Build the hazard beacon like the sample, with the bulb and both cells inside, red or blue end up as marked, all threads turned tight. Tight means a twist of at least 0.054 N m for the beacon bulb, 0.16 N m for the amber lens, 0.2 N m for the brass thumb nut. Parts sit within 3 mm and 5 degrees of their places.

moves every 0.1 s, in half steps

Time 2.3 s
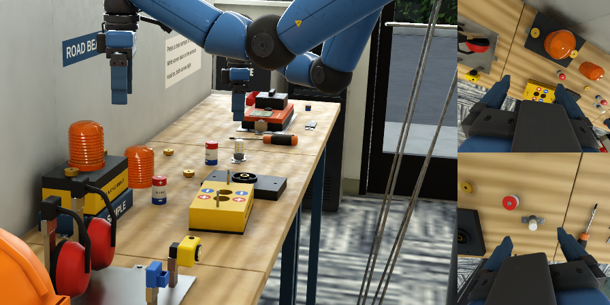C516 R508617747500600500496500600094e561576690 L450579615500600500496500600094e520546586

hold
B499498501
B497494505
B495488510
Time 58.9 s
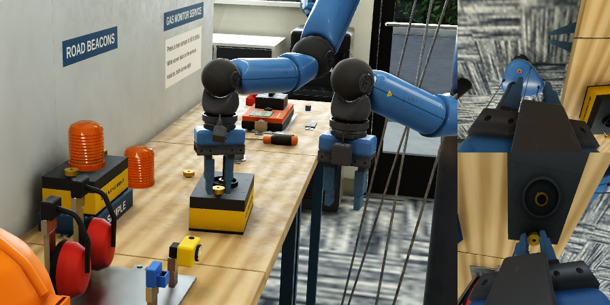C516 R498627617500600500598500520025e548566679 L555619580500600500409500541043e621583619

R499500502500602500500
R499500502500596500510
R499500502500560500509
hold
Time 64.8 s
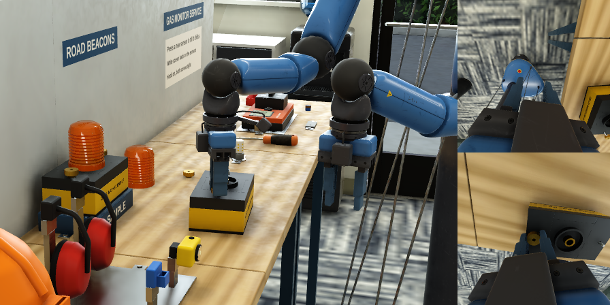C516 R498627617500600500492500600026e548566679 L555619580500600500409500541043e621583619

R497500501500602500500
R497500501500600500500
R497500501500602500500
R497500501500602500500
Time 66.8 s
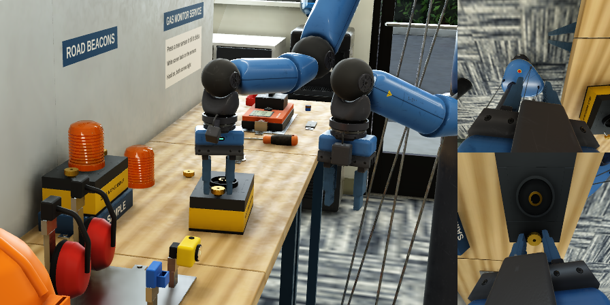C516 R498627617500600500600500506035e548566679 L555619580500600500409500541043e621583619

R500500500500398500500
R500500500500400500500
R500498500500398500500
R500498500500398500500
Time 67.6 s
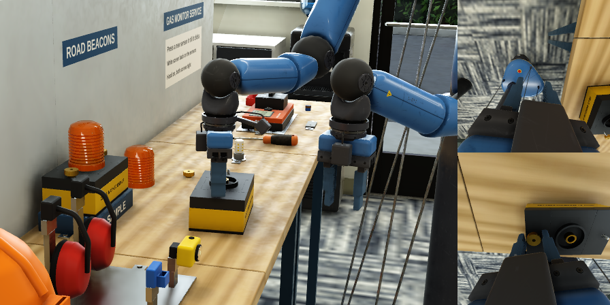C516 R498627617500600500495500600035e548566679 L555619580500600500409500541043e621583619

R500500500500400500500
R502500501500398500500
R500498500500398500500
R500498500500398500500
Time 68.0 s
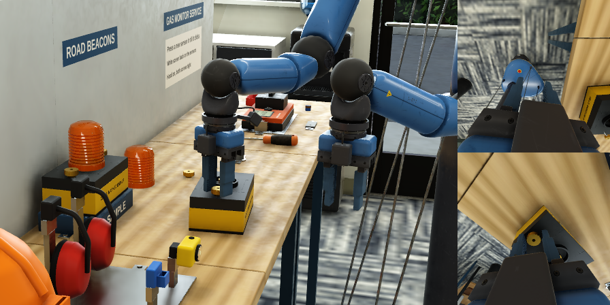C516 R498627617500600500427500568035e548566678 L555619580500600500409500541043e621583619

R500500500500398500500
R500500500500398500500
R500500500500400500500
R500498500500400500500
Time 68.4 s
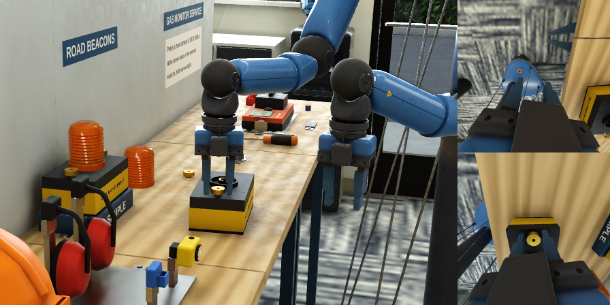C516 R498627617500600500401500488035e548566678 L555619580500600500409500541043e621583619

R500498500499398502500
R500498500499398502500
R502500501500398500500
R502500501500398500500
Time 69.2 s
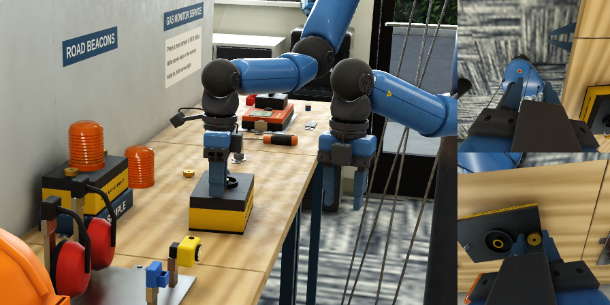C516 R498627617500600500489500401035e548566679 L555619580500600500409500541043e621583619

hold
R500500500500500500465
hold
hold
hold
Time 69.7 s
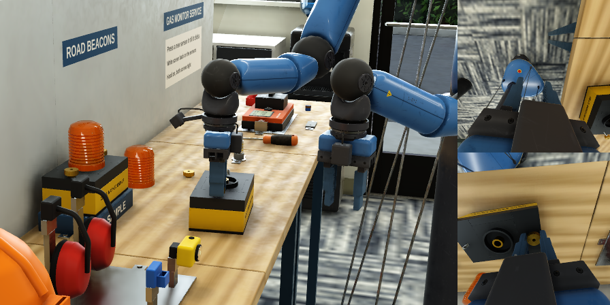C516 R498627617500600500489500401026e548566679 L555619580500600500409500541043e621583619

hold
hold
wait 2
R502498501500544500500
R502498501500586500500
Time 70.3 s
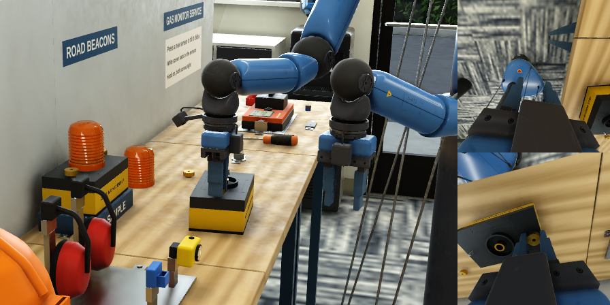C516 R498627617500600500466500406026e548566679 L555619580500600500409500541043e621583619

R502498501500600500500
R502498501500602500500
R500498500500602500500
R500498500500602500500
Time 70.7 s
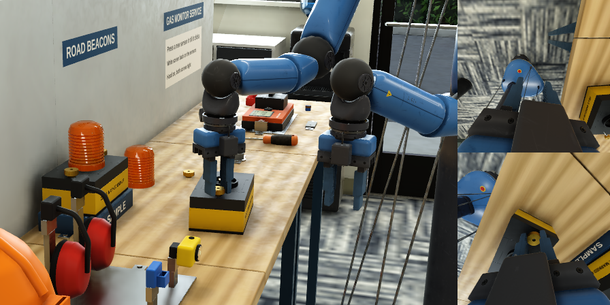C516 R498627617500600500410500456026e548566679 L555619580500600500409500541043e621583619

R500498500500602500500
R500498500500602500500
R500498500500602500500
R500498500500602500500
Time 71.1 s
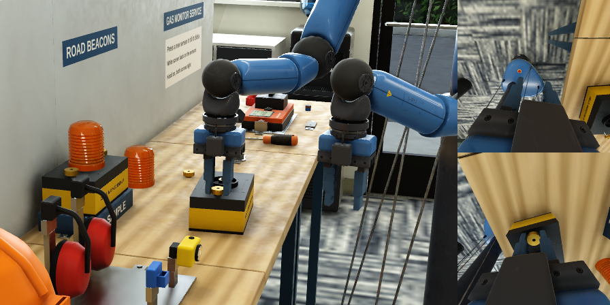C516 R498627617500600500405500532026e548566679 L555619580500600500409500541043e621583619

R500498500500602500500
R500498500500600500500
R500498500500602500500
R500498500500602500500
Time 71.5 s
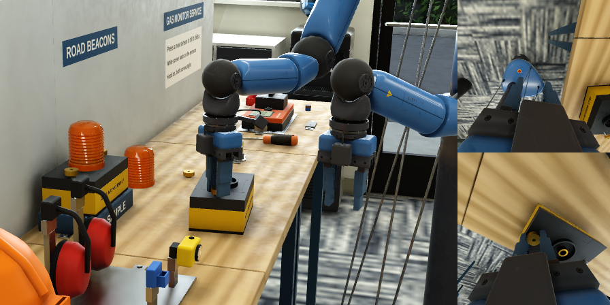C516 R498627617500600500455500589026e548566679 L555619580500600500409500541043e621583619

R500498500500602500500
R499498502500602500500
R499498502500602500500
R499498502500602500500
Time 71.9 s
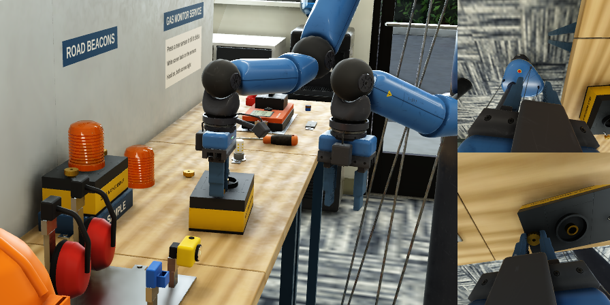C516 R498627617500600500530500595026e548566678 L555619580500600500409500541043e621583619

R499498502500602500500
R499498502500602500500
R499498502500602500500
R499498502500602500500
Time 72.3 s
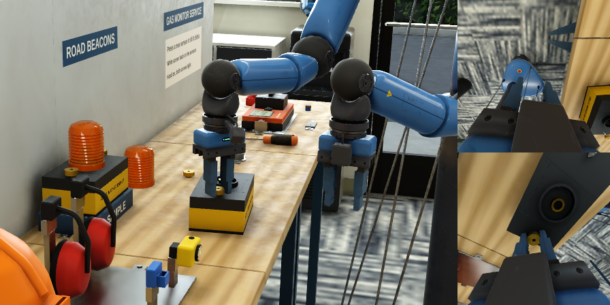C516 R498627616500600500589500546026e548566678 L555619580500600500409500541043e621583619

R499498502500600500500
R499498502500600500500
R499498502500602500500
R499498502500596500510
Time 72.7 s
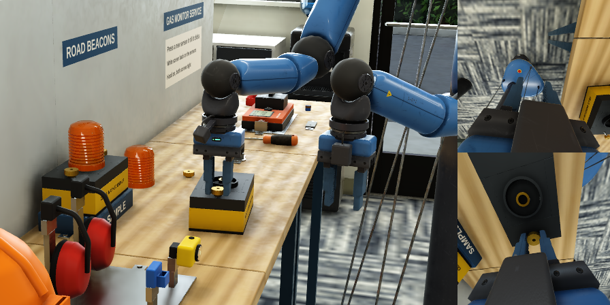C516 R498627616500600500596500472026e548566678 L555619580500600500409500541043e621583619

R499498502500560500509
hold
hold
R502500501500500500500
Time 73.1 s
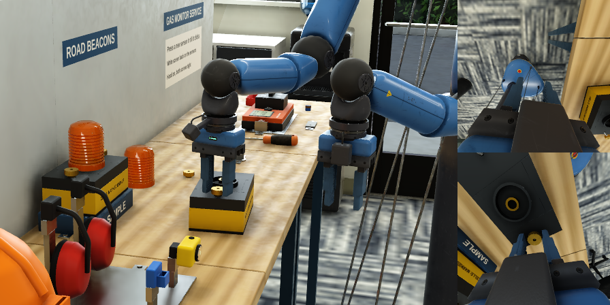C516 R497627617500600500590500456035e548566679 L555619580500600500409500541043e621583619

R502500501
R502500501500492500500
R500500500500454500500
R500500500500414500500
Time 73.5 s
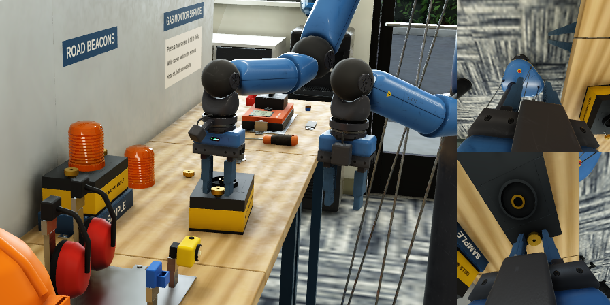C516 R498627617500600500598500479035e548566679 L555619580500600500409500541043e621583619

R500500500500398500500
R500500500500396500500
R500498500500394500500
R500498500500394500500
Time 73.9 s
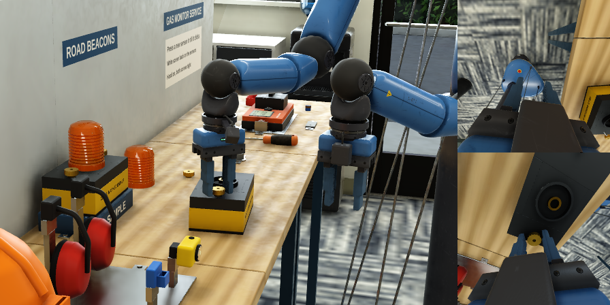C516 R498627617500600500583500555035e548566678 L555619580500600500409500541043e621583619

R500498500500394500500
R502500501500394500500
R502500501500394500500
R500500500500394500500
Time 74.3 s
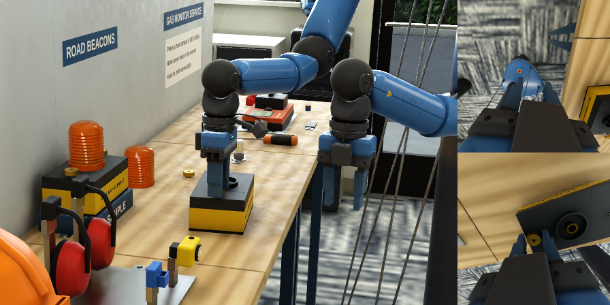C516 R498627617500600500517500598035e548566679 L555619580500600500409500541043e621583619

R500498500500394500500
R500498500500394500500
R500500500500394500500
R500500500500394500500
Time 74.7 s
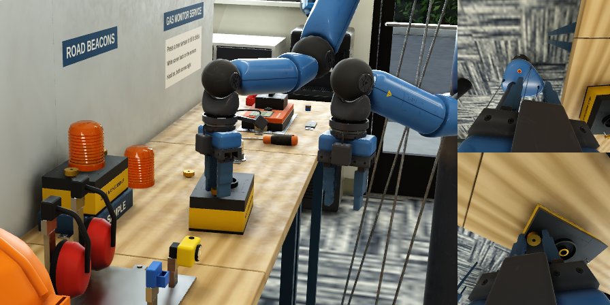C516 R498627617500600500449500586035e548566678 L555619580500600500409500541043e621583619

R500500500500396500500
R500500500500396500500
R502500501500394500500
R502498501500394500500
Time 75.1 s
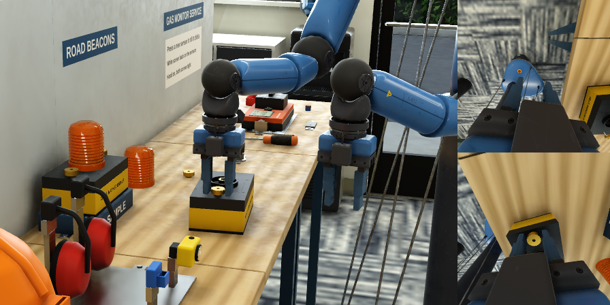C516 R498627617500600500403500523035e548566679 L555619580500600500409500541043e621583619

R500498500500394500500
R499500502500394500500
R499500502500394500500
R500500500500394500500
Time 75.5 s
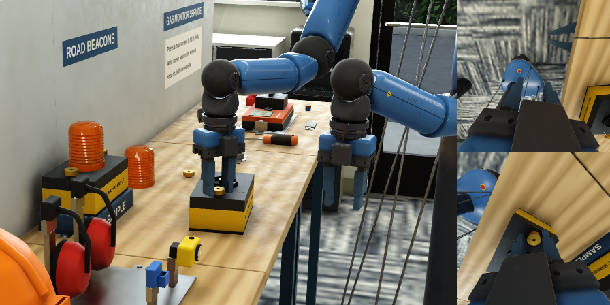C516 R498627617500600500417500445035e548566679 L555619580500600500409500541043e621583619

R500500500500394500500
R500500500500394500500
R500498500500394500500
R500498500499396502500
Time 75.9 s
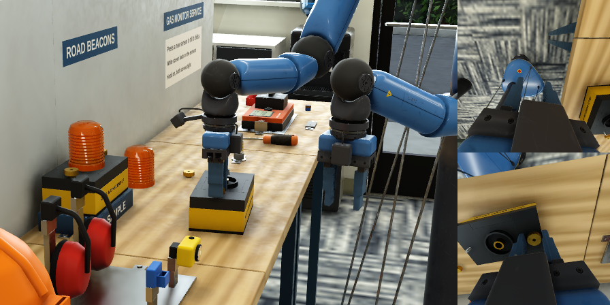C516 R498627617500600500493500400035e548566678 L555619580500600500409500541043e621583619

R500498500499396502500
R502500501500402500500
R502500501500438500500
hold
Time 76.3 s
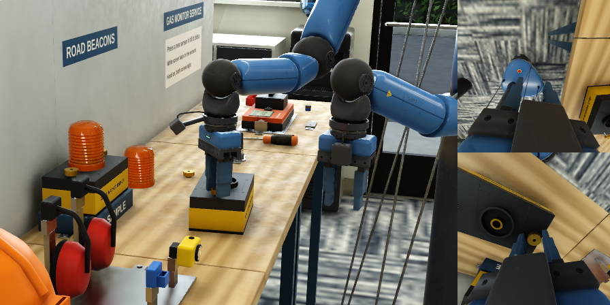C516 R498627617500600500548500412035e548566679 L555619580500600500409500541043e621583619

hold
R500500500500500500465
hold
hold
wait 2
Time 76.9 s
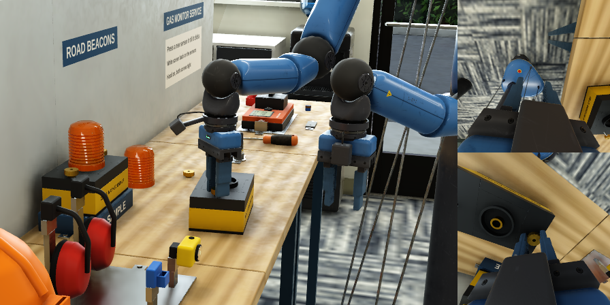C516 R498627617500600500548500412026e549566679 L555619580500600500409500541043e621583619

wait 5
R499500502
hold
hold
R499500502500544500500
R499500502500586500500
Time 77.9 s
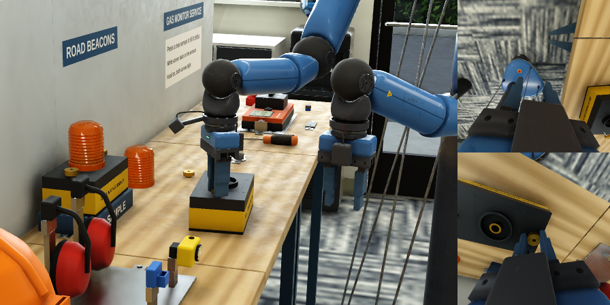C516 R498627617500600500536500407025e548566679 L555619580500600500409500541043e621583619

R499500502500600500500
R500502500500602500500
R500502500500602500500
R500502500500602500500
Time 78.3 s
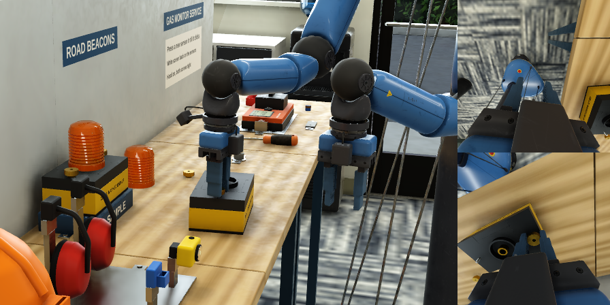C516 R498627617500600500452500412025e548566678 L555619580500600500409500541043e621583619

R499502502500602500500
R497502501500602500500
R497502501500602500500
R497502501500602500500
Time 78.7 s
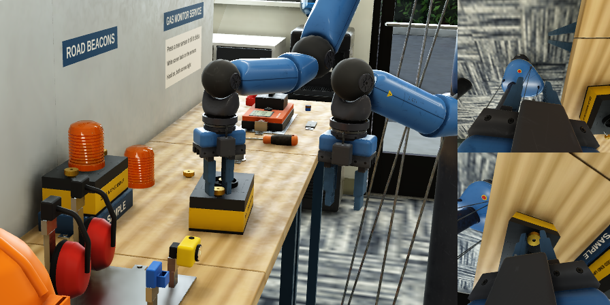C516 R498627617500600500404500471025e548566678 L556619580500600500409500541043e621583619

R497502501500602500500
R497502501500602500500
R497502501500602500500
R497502501500602500500
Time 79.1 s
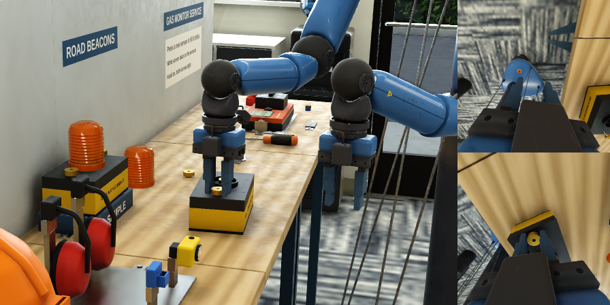C516 R498627617500600500407500538025e548566678 L555619580500600500409500541043e621583619

R497502501500602500500
R497502501499602502500
R497502501499602502500
R497502501500602500500
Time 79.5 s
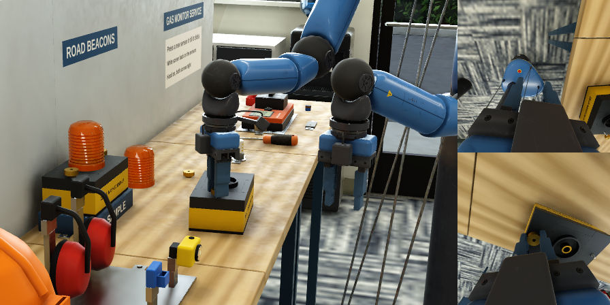C516 R498627617500600500470500595025e548566678 L555619580500600500409500541043e621583619

R497504503500602500500
R497504503500602500500
R497504503500602500500
R497504503500602500500
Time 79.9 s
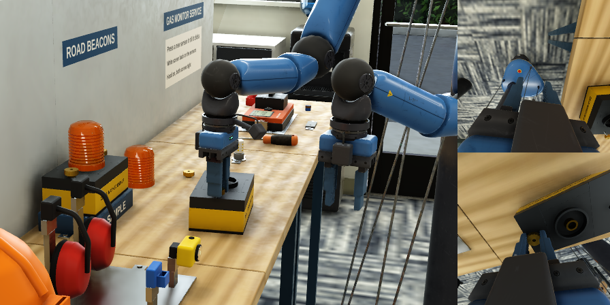C516 R498627617500600500536500593025e548566678 L556619580500600500409500541043e621583619

R498504504500602500500
R498504504500604500500
R499504502500604500500
R500504500500596500500
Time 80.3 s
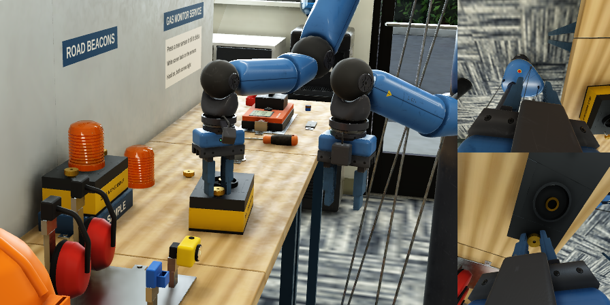C516 R497628617500600500594500533027e548566679 L555619581500600500409500541043e621583619

R501502498502560501500
R499500497502522501500
hold
hold
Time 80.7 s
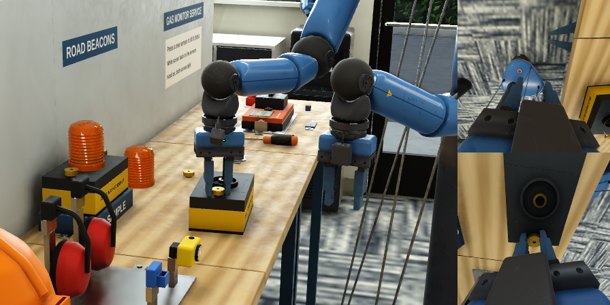C516 R498628617500600501599500515026e548566679 L555619580500600500409500541043e621583619

R499500497497524501500
R501500498497544501500
R500500500500532500500
hold
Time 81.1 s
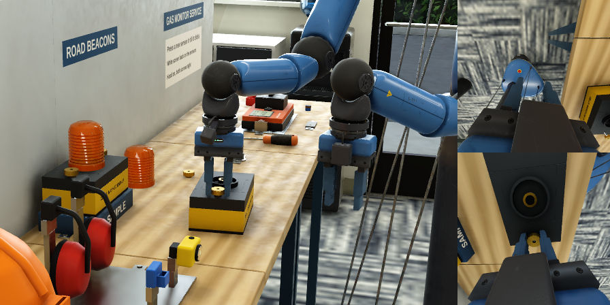C516 R498628617500600500600500495026e548566679 L555619580500600500409500541043e621583619

hold
R500500500500502500513
hold
hold
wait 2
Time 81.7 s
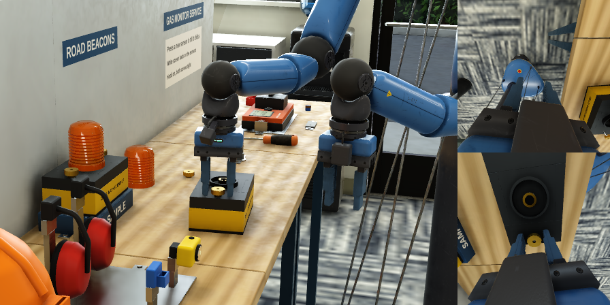C516 R498628617500600500600500494039e548566679 L555619580500600500409500541043e621583619

hold
R500496500
R500480500
R499462502
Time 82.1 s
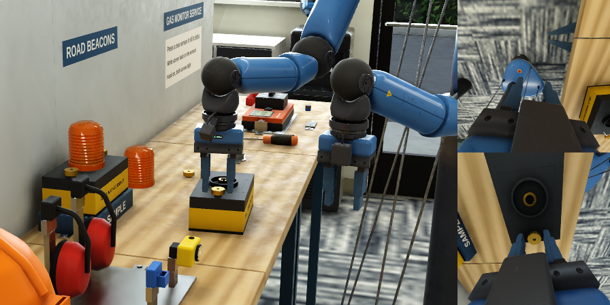C516 R498625617500600500600500494039e548566679 L555619580500600500409500541043e621583619

R499456508500492500500
R497460518500482500500
R492478538500464500500
R488498558500446500503
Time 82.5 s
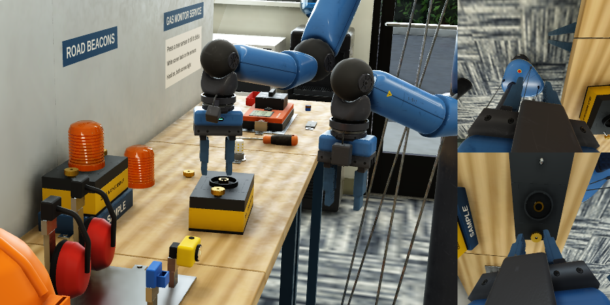C516 R497618622500600500600500509039e549568682 L555619580500600500409500541043e621583619

R484508576500430500500
R482510586500418500504
R480510592500412500500
R480510592500410500500
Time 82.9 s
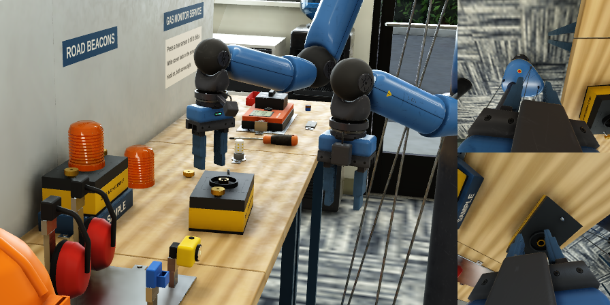C516 R492620642500600499572501570043e552574693 L555619580500600500409500541043e621583619

R480510592502410501500
R479510593502410501500
R479510593502410501500
R480510592502410501503
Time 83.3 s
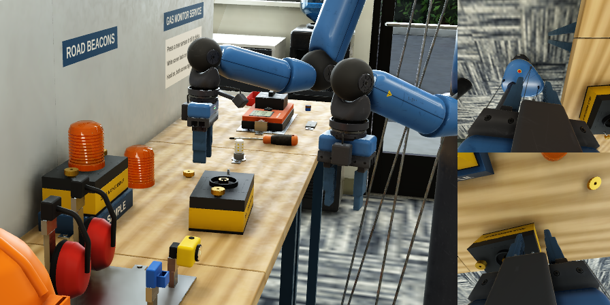C516 R487623663500600499511501599043e555577703 L555619580500600500409500541043e621583619

R480510592502408501500
R480510592500408500500
R482510592500410500500
R480510592502412501500
